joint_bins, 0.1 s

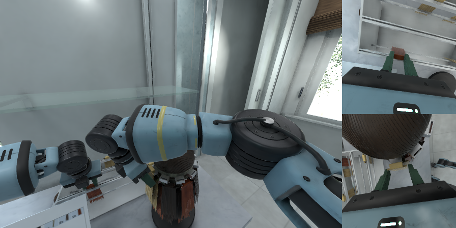R joints 135 -8 -98 73 94 -103 138, 505 51 269, 21 -35 -92, -87 -50 -1, 49. L joints 126 50 -105 102 73 -76 -101, 580 301 164, 31 15 -94, 40 -92 -1, 27. Torso joints 392. Base. Camera 212 -7 597, 94 -7 -34, -7 -100 0

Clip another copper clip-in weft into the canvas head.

128 126 129 127 128 127 128 114 128 128 128 128 128 128 128 34 128 128 128 128
